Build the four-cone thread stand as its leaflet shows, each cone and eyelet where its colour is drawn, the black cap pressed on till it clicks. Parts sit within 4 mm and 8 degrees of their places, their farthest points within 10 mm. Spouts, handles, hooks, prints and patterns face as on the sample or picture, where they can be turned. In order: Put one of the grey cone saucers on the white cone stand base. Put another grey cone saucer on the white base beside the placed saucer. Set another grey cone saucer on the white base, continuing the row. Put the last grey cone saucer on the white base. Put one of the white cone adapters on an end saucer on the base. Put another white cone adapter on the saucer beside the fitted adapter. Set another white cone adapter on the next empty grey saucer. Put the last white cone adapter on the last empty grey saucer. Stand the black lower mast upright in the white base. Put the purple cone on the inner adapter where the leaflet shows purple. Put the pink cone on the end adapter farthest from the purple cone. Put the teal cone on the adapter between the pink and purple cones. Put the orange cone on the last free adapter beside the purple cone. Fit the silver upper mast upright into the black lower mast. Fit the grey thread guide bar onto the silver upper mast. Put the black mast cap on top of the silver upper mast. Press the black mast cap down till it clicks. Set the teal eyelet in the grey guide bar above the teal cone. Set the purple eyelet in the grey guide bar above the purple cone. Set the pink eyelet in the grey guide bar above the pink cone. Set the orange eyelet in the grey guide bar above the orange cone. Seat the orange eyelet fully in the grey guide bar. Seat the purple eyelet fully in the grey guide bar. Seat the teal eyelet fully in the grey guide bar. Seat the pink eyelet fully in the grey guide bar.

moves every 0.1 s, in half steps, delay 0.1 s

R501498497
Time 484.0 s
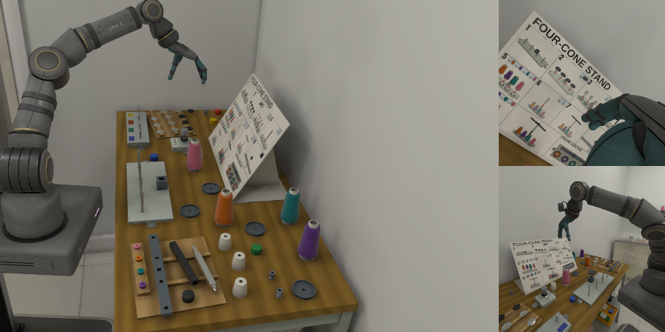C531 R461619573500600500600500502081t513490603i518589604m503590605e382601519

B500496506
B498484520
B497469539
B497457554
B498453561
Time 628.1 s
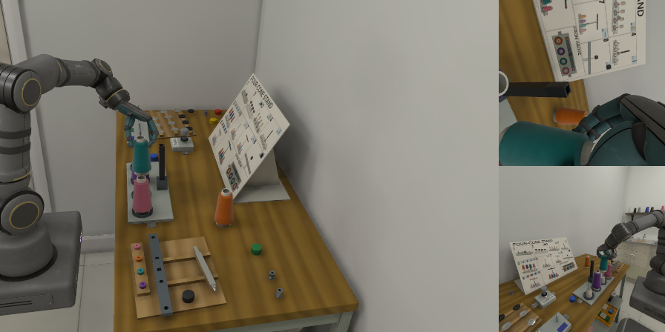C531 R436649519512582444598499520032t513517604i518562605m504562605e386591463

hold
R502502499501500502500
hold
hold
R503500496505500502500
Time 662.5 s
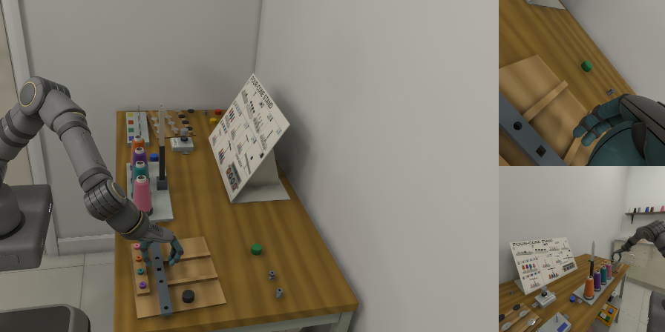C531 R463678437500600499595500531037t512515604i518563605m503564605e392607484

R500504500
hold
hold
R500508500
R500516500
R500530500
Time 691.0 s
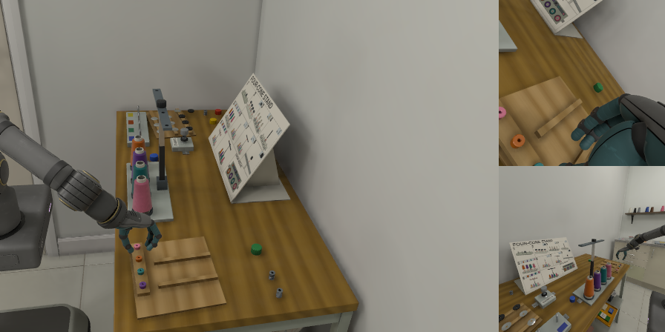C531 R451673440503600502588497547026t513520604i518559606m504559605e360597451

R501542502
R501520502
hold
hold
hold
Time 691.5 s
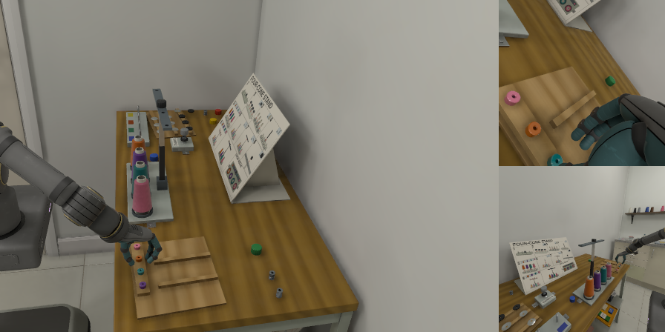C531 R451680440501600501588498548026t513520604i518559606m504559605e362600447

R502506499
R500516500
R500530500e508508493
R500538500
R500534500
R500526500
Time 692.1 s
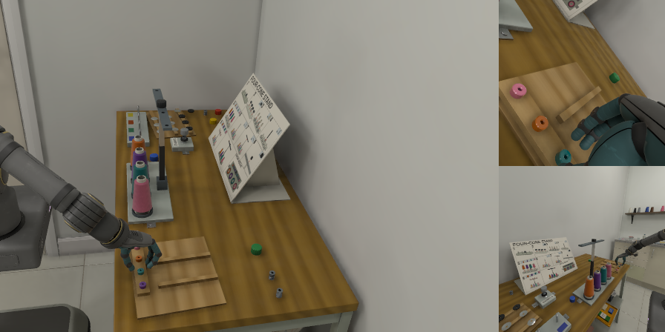C531 R451685440501600501588498548026t513520604i518559606m504559605e363602445

R500514500
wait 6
R501498502
hold
hold
hold
Rt500503500i500496500m500498500
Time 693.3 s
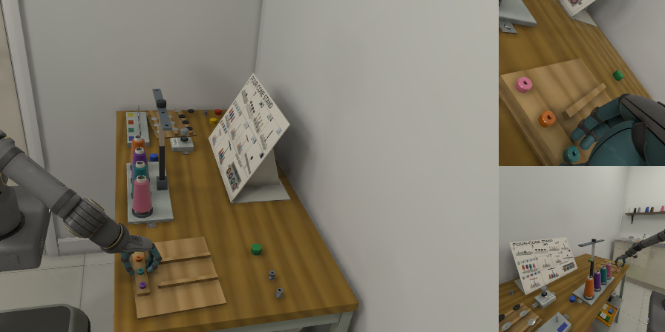C531 R451687440501600501588498548026t513520604i518559606m504559605e364603444

Rt500508500i500494500m500492500
Rt500510500i500494500m500490500
Rt500504500i500494500m500495500
Rt500504500i500494500m500496500
Rt500502499i500497499m500500499
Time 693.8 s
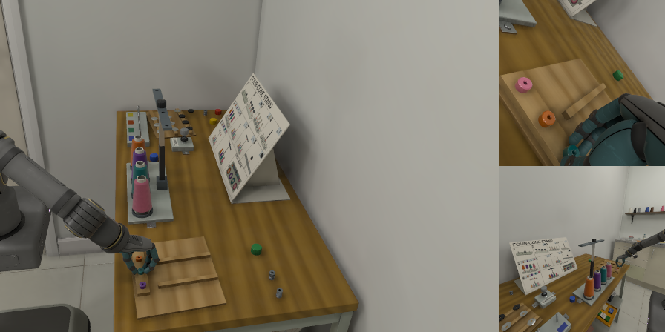C531 R451687440501600501588498548012t513527605i518552606m504551605e364603444

Rt501507498i500496498m500498499
Ri500497498
Rt501508498i499496499m500497500
R500496500
R500490500i499495499m500497499
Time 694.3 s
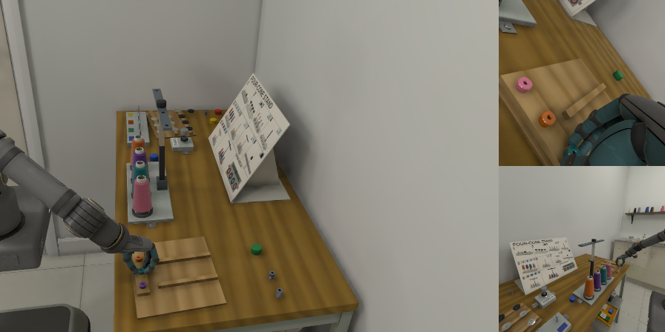C531 R451687440501600501588498548009t513529604i518551605m503550605e364603444

R500484500
R500474500
R502446499t500507498
R502412499500502500500
R501382502e483466555
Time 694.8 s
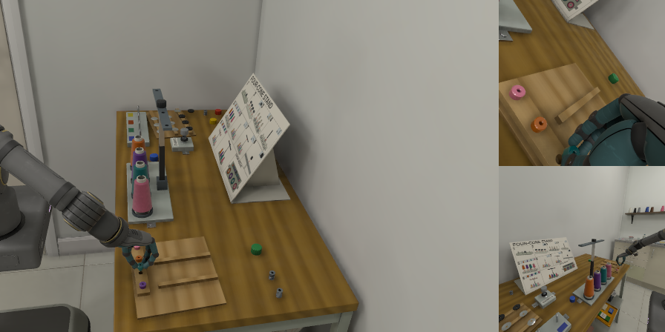C531 R451681440501600501588498548009t513529604i517551606m503550605e362601446

R501366502e483466560
R501360502e488472557
R501358502
R501358502500502500500
R502358503
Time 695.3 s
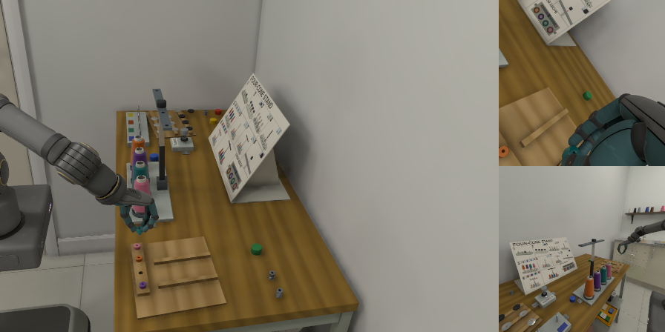C531 R451653440502600501588498547009t513529604i517551606m503550605e359595457

R502358512
R501362527
R500376550501502502500
R501392575
R502418602
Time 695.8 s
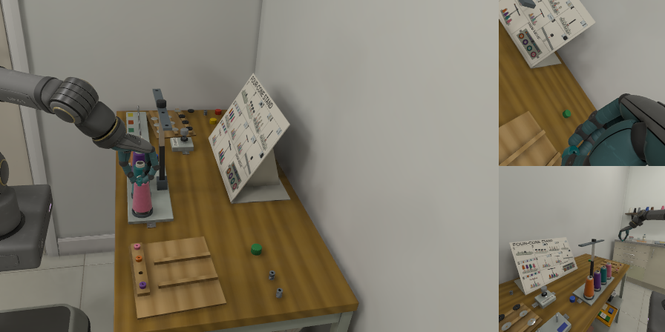C531 R451625445501600501589499546009t513529604i517551606m503550605e359594461

R502442623
R500470635
R500486640500502500500
R499498642
R502500643e484498591
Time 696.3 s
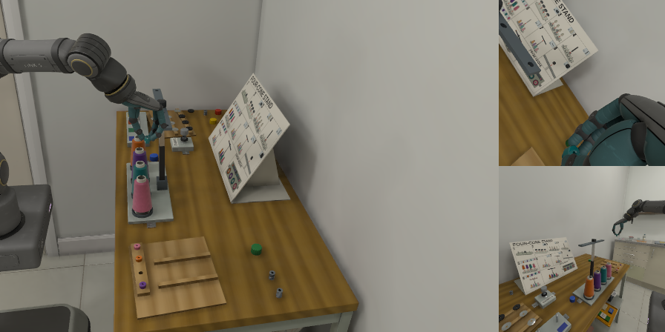C531 R451615471501600500589499545009t513529604i517551606m503550605e357591475

R502502643e483504576
R501500641e485506559
R499500642502502499500e486508549
R501500641e491506537
R500506632e494506531
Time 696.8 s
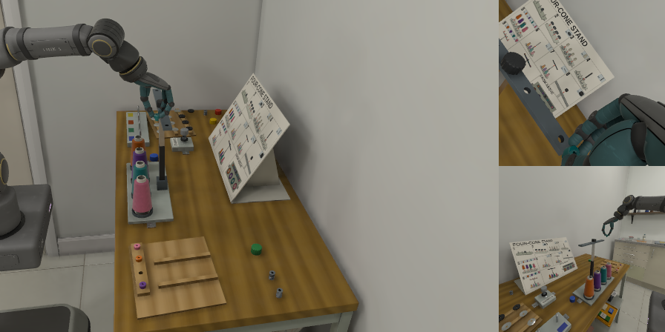C531 R451615502501600500590499544009t513529604i517551606m503550605e354591492

R500512615
R500520582
R500522550
R503518521
hold
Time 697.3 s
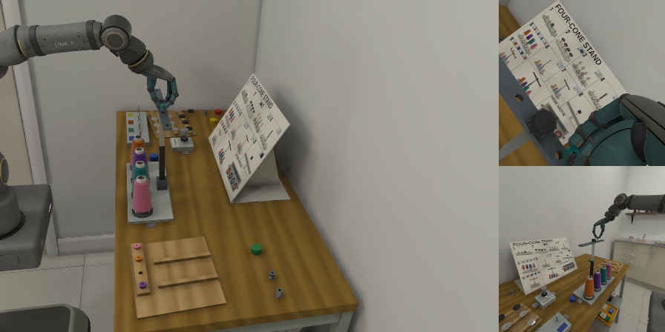C531 R451618521501600500590499544009t513529604i517551606m503550605e353593498

hold
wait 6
R502500499
R502502499502500499500
R502506499
R502508499
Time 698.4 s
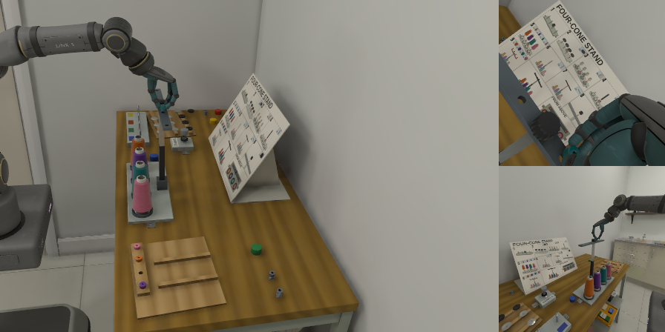C531 R451619522502600501590498544009t513529604i517551606m503550605e353593498

R502508499
R501508497
hold
hold
hold
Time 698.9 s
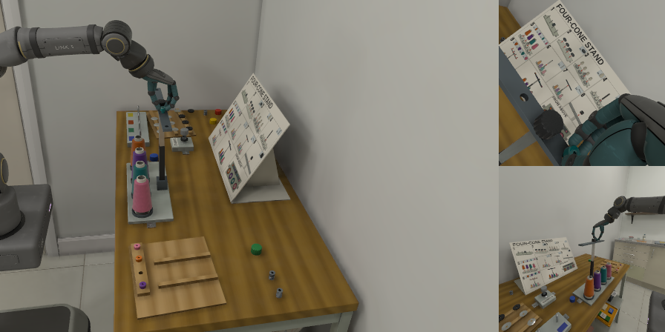C531 R451621522502600502590498544009t513529604i517551605m503550605e352593498

Rt500505498i500496498m500498499
Rt500502500i500499500m500499500
Rt500499500i500501500m500501500
Rt500499500i500502500m500502500
Rt500498500i500502500m500502500
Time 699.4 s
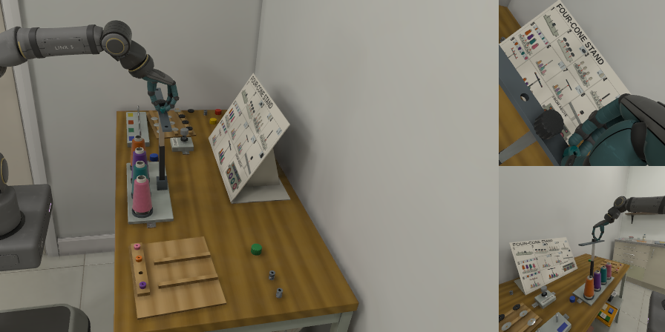C531 R451621522502600502590498544011t512528605i517551606m503550605e352593498

Rt500498500i500503500m500503500
Rt500494500i500506500m500506500
Ri500505500
hold
hold
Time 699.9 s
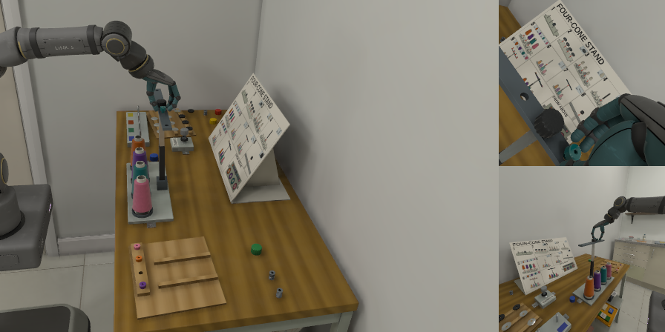C531 R451621522502600501590498544022t512522604i518557605m503557605e352593498

R502496499
R502486499
R503474496t501498500i500501500m500502500
R503466485500502500500
R504464466
R503472432500504500500
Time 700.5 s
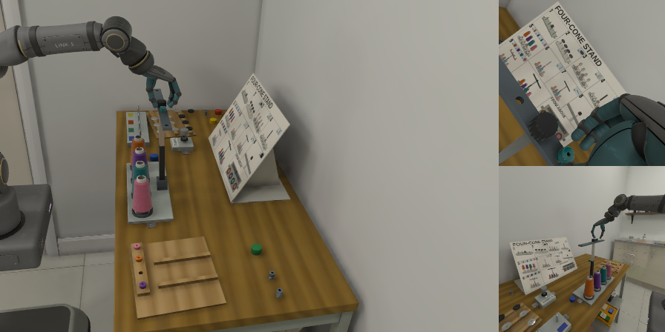C531 R451618521502600501590498544026t513520604i518559605m503559605e353593498

R504480400500504500500
R505490374500506500500
R506496362500506500500
R507500356500506500500
R506500355498506501500
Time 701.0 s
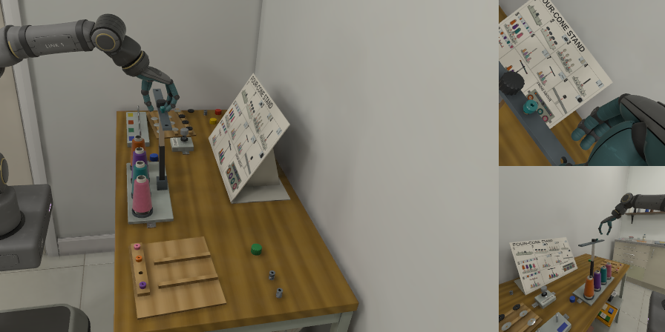C531 R452614502502600502591497541027t513520604i518559605m503559605e354591491

R506500355498506501500
R506500355498506501500
R505500356500506500500
R506500355500506500500
R505504357500506500500e520514404
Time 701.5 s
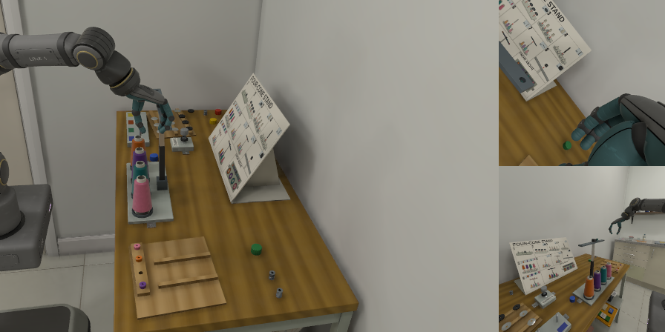C531 R453614472502600501593498537027t513520604i518559605m503559605e357591478

R506510359500506500500e523520409
R506526366498506501500e522522424
R506544375498506501500e518522433
R506568396498508501500
R504586416
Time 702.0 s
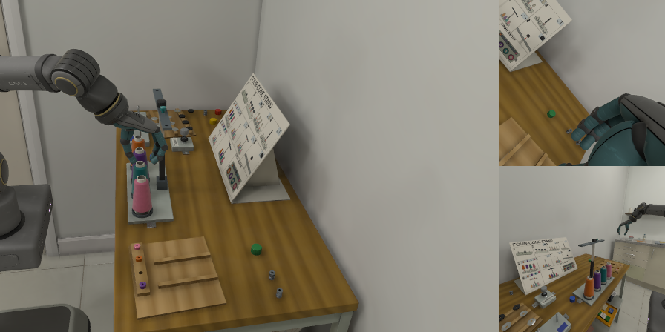C531 R454617443502600501594498534027t513520604i518559605m503559605e361594459

R502602442500508500500
R500610463500506500500
R502616483500506500500
R501616493498504501500e493502495
R502616499498504501500e497502495
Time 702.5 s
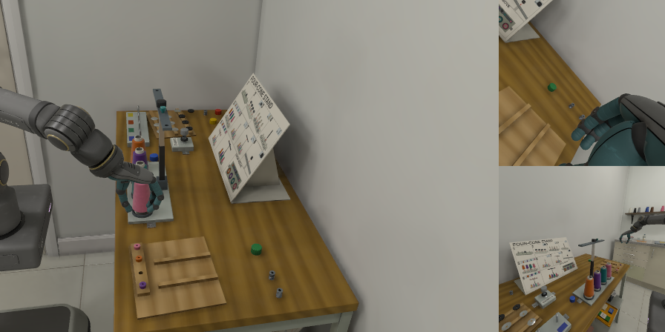C531 R454638430502600501596498529027t513520604i518559605m503559605e359596453

R500616500498504501500
R501616502500506500500
R501616502
R501614502500504500500
R501608502500504500500
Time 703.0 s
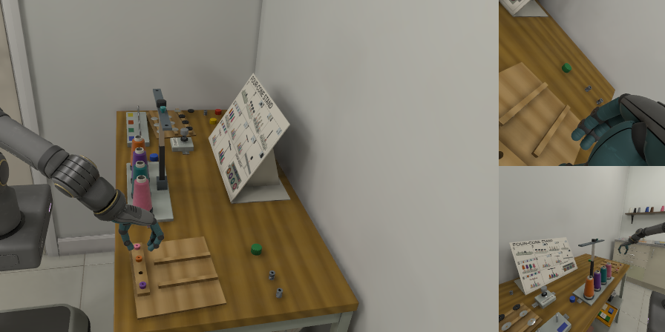C531 R454662430501600501597498525027t513520604i518559605m503559605e359598450

R500586500
R500562500
R500534500e509506495
Re506500503
hold
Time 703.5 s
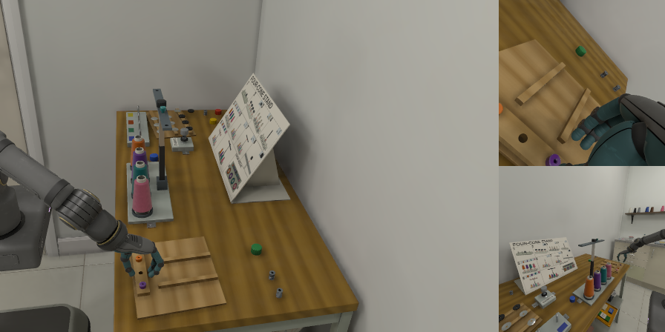C531 R454679430501600501597498524027t513520604i518559605m503559605e361602444

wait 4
R501498502
hold
hold
hold
R501508502
R503518501
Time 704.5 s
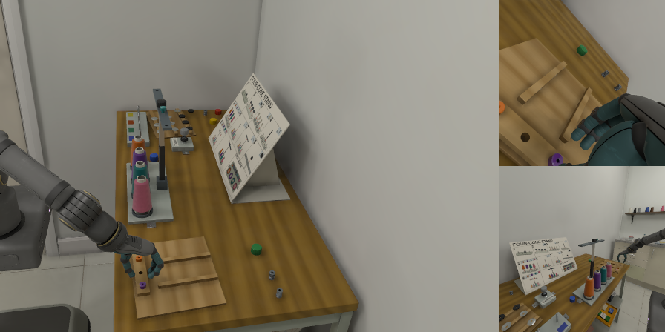C531 R454680430501600501597498524027t513520604i518559605m503559605e361602445

R503530501
R502538499497502499500
R500534500
R500526500
R500514500500500500500
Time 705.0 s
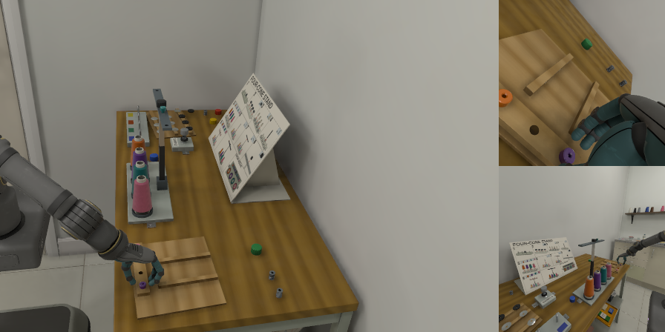C531 R454686430502600500597498523027t513520604i518559605m503559605e363603443

hold
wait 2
Rt500503500i500497500m500497500
Rt500508500i500491500m500492500
Rt500503500i500497500m500498500
Rt500506499i500496499m500499500
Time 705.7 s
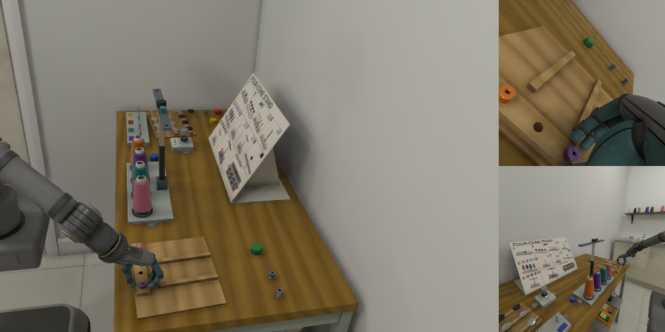C531 R454687430502600500597498523022t513522604i518556606m503557605e363604442

Rt500502500i500496500m500497500
Rt500503500i500495500m500495500
Rt500502500i500496500
Rt500504500m500496500
Rt500501500m501500500
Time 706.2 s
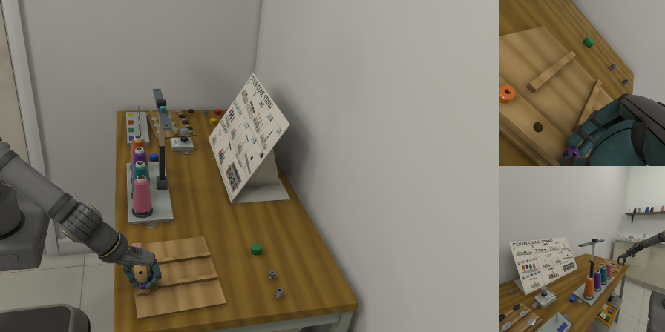C531 R454687430502600500597498523012t513527604i518550606m503551605e363604442

Rt500505498i500495498m501499499
hold
R503496501t500506499i500494499m500497499
R501492502i500496499
R500484500
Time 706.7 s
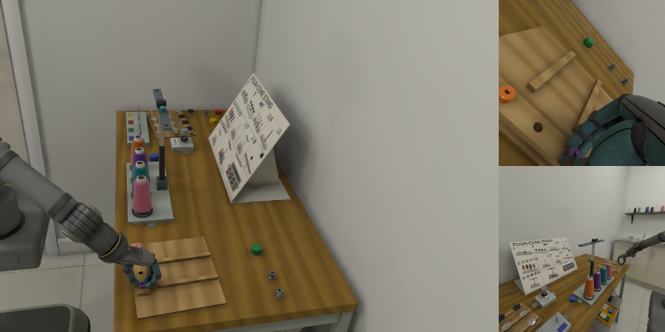C531 R454687430502600500597498523010t513528604i518549605m504551605e363604442

R500472500t501506498
R502442499500498500500
R503410501
R501380502500496500500i499496499
R500366500500496500500
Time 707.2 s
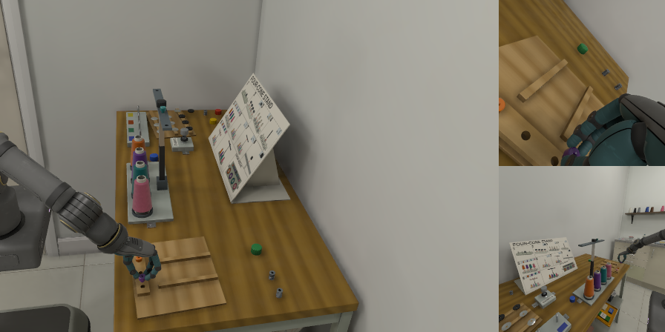C531 R454679430502600500597498524009t513528604i518548605m504550605e361601445

R500358500500496500500t501507498e490474544
R500356500500496500500i500495498m500497499e496480539
R501354502500494500500t501508498e501486531
R502354503e505494518
R501356506501494502500e512498509
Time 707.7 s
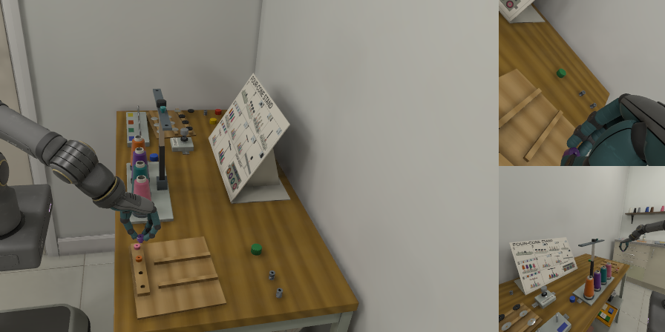C531 R454650430502600500596498527009t513528604i518548605m503550605e359596453

R500358516
R498366533501494502500
R497378557500494500500
R495402585500494500500
R493424611500494500500
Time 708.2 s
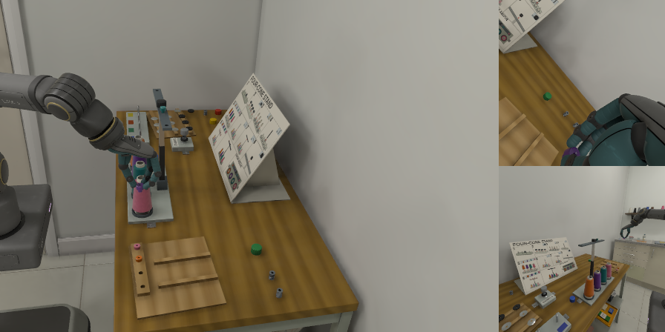C531 R454621435501600500595499531008t513528604i518548605m503550605e361596456

R492454630500494500500
R491474640500494500500
R490492643
R491498645503496501500
R491502645503496501500e482494611
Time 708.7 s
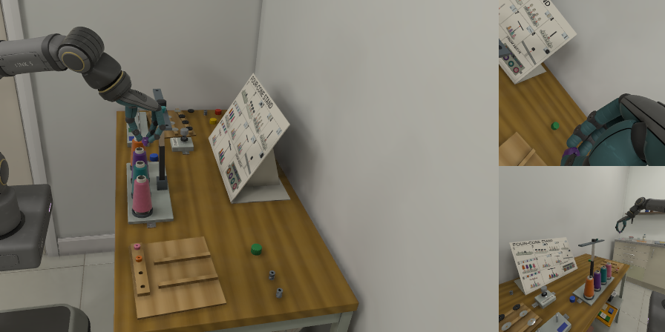C531 R452610460502600500594498534008t513528604i518548605m503550605e358591470

R491502645501494502500e482500599
R491500645500494500500e479506582
R490500643500494500500e480508571
R490500643e482510558
R491500645502496499500
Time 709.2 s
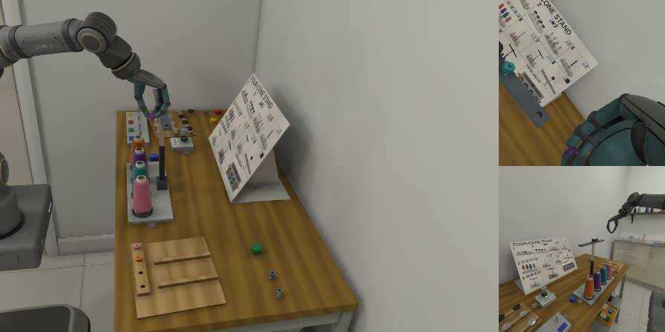C531 R450610491501600500593499538008t513528604i518548605m503550605e354591490

R491500645502496499500
R490500643500494500500
R491504640500494500500
R491512636
R494526620503496501500t502508498i499495499
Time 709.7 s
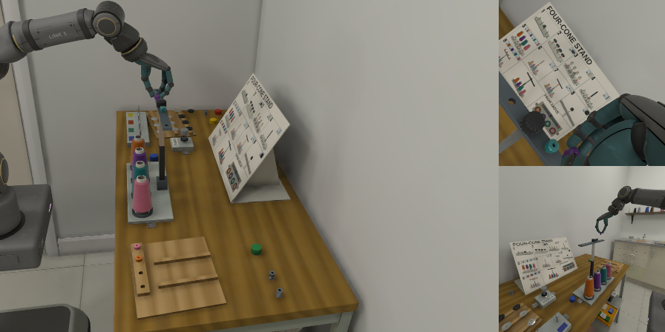C531 R448610521502600500591499541008t513528604i518548605m503550605e352594501

R494538597503496501500
R497544561502496499500
R498542533500496500500
R500528512
R501514502
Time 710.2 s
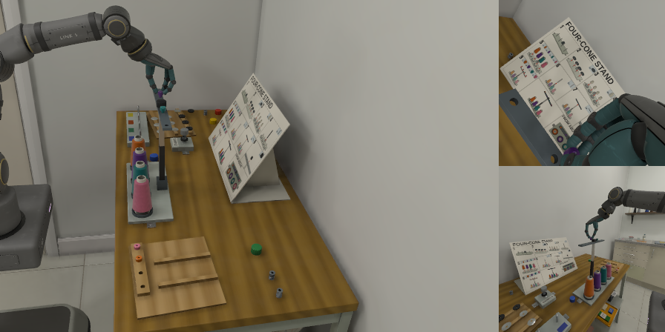C531 R446617540502600500590498543008t514528604i518548606m503550605e352596507

hold
hold
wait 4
R503500496
hold
hold
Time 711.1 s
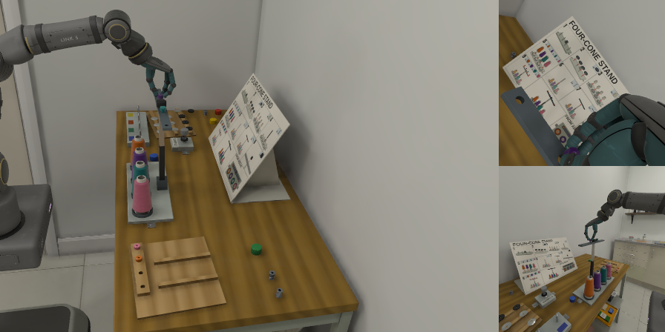C531 R446619541501600500590499544008t514528604i518548606m503550605e351596508

hold
R499498498502500499500
R497498499506500499500
R497498499508500498500
R497498499509500500500
R500500500t500507498
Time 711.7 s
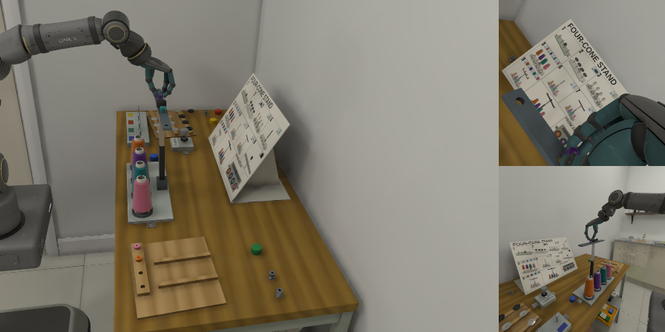C531 R446619541502600503590497544008t514528604i518548606m503550605e350596507

R500502500
R502504499
R501506497
R501506497
R501506497
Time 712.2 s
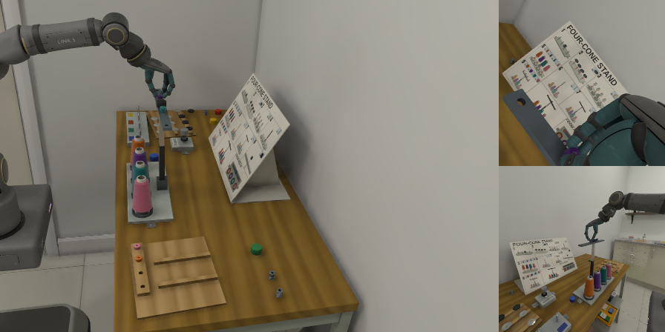C531 R446620541502600505590496543008t514528604i518548606m503550605e350595506

hold
R502502499
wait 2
Rt500504499i500497499m500498499
Rt500501500i500500501m500499500
Rt500499500i500501500m500501500
Rt500498500i500502500m500502500
Rt500498500i500502499m500503500
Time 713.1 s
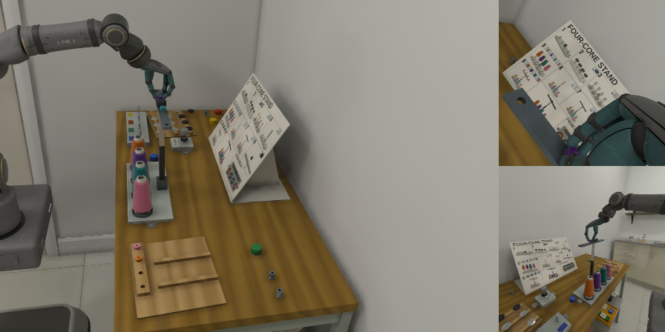C531 R446620541502600505590496543010t514528605i518549607m503550605e350595506

Rt500497500i500503500m500503500
Rt500494500i500508500m500506500
Rt499495500i500507500
hold
hold
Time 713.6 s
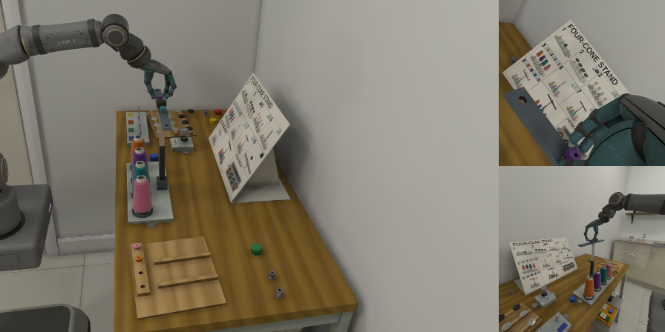C531 R446621541502600505590496543022t513522605i518556606m503556605e349595506

hold
hold
R502492499
R501480497
R501470490500504500500t500499500i500501500m500501500
R501464477500512500500
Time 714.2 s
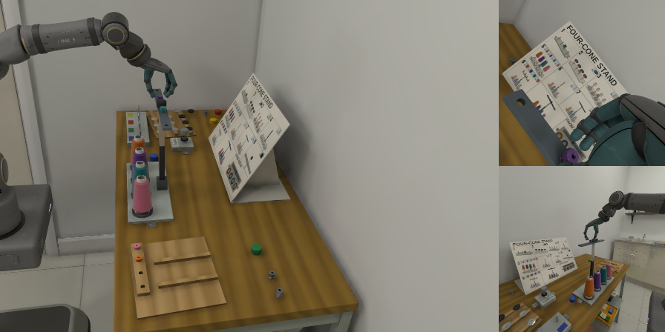C531 R446619541502600505590496543025t513521605i518558606m503558605e350595506

R500466447500522500500
R500474413498532501500e481502503
R500484381498538501500e477502504
R499494363498542501500
R500498356498542501500
